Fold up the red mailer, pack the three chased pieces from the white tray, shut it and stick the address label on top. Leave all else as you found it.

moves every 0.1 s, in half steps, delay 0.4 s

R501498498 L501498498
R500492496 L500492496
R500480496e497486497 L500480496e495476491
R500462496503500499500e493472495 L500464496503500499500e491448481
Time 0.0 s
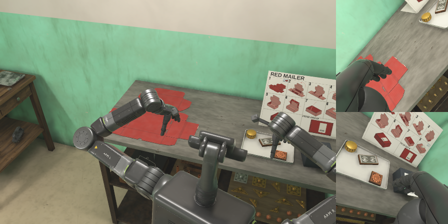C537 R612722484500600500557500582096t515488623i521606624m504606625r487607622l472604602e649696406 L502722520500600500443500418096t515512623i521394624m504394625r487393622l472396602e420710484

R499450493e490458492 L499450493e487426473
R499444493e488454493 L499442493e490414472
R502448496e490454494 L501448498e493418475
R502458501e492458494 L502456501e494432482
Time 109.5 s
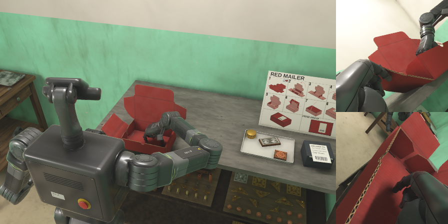C537 R480773550506598517406500535051t513502625i515593625m506544573r490541564l478540558e540716470 L414769552579551533453586479049t515497625i515410626m506457574r490460566l478462560e337760462

L571460501501522524500t500491500i500506500
L573472502503520523500t500499499i500505499l501499500
L565484505503520523500t501487497i502518496m500500498r500500498l501499498
L553494509503520523500t502475493i504526491m500500497r500500497l501500497
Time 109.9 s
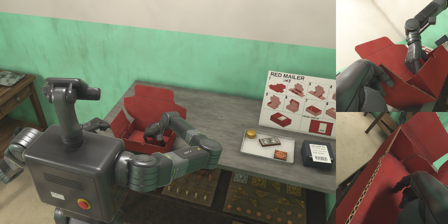C537 R480773550506598517406499535052t513501625i515592625m506544573r490541564l478540558e540716470 L425757552573565520435576489028t515485625i515426626m506457574r490460566l478462560e327748480

L539506512505520524500m500500497l501500497
L530514510505520524500t499507502i498483504m500500502r500500501l500500502
L521516511505518524500i496473507m500500502l500500502
L516518509506516522500i495468508m500500502
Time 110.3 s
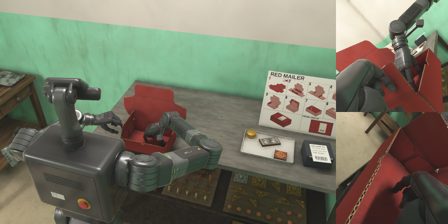C537 R480773550506598517406499535052t513501625i515592625m506544573r490541564l478540558e540716470 L438752552563577511422563502011t516475623i516441623m506457573r490460565l479461559e331740499

L515520506506514522500i495468506m500500501l500500501
L513520505508512523500i495469505
L512516503507510525500i498481500
L506506502510508523500i499493500
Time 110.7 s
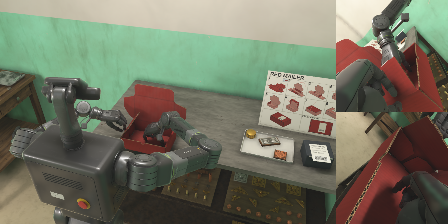C537 R480773550506598517406499535053t513499624i514591625m506544573r490541564l478540558e540717470 L442755554550587507414548516007t515473624i517446621m506457573r490460565l479461559e339736509

L504502502507506516500i501501500
Li501507501
Li502511501
Li502514500
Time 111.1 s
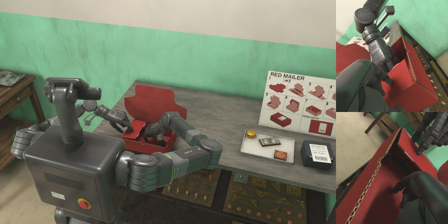C537 R480773550506598517407499536053t513500624i515592625m506544573r490541564l478540558e540717470 L443758555535593508409532526027t515476624i512413626m506457574r490460566l479461560e344732515

Li503514499
Li502513499
L504506500501500509500i502511499
L508514501501500518500i502511499
